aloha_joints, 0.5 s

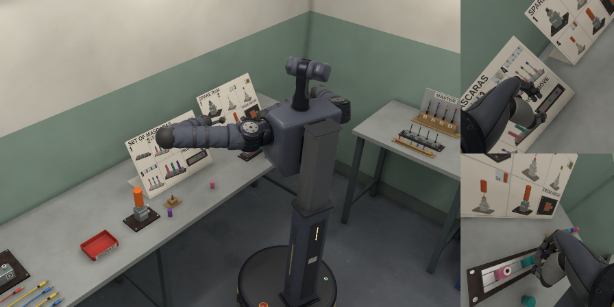R joints 74 24 -102 107 36 -93 117, 506 -79 86, 1 0 -100, 89 -46 1, 0, tips 17 40 105, 20 50 106, 6 44 65, -10 40 58, -21 40 53. L joints 103 72 -122 129 43 -56 75, 467 281 170, 0 -1 -100, -100 0 0, 31, tips 15 -24 125, 24 -70 125, 7 -70 125, -10 -41 66, -22 -39 60. Torso joints 726. Base. Camera -1287 996 1494, 72 -36 -59, -45 -89 0
[1.803, 1.253, -2.136, 2.248, 0.756, -0.980, 1.301, 0.32, 0.015, -0.024, 0.125, 0.024, -0.070, 0.125, 0.007, -0.070, 0.125, -0.010, -0.041, 0.066, -0.022, -0.039, 0.060, 1.296, 0.425, -1.788, 1.859, 0.631, -1.615, 2.043, 0.00, 0.017, 0.040, 0.105, 0.020, 0.050, 0.106, 0.006, 0.044, 0.065, -0.010, 0.040, 0.058, -0.021, 0.040, 0.053, 0.726, 0.000, 0.000, 0.000]

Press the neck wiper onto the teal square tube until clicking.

[1.806, 1.256, -2.135, 2.254, 0.756, -0.984, 1.301, 0.32, 0.014, -0.024, 0.125, 0.024, -0.070, 0.125, 0.007, -0.070, 0.125, -0.010, -0.040, 0.065, -0.021, -0.039, 0.060, 1.334, 0.460, -1.750, 1.912, 0.678, -1.653, 2.011, 0.00, 0.017, 0.035, 0.106, 0.019, 0.058, 0.107, 0.006, 0.045, 0.067, -0.010, 0.041, 0.061, -0.021, 0.039, 0.055, 0.725, 0.000, 0.000, 0.000]
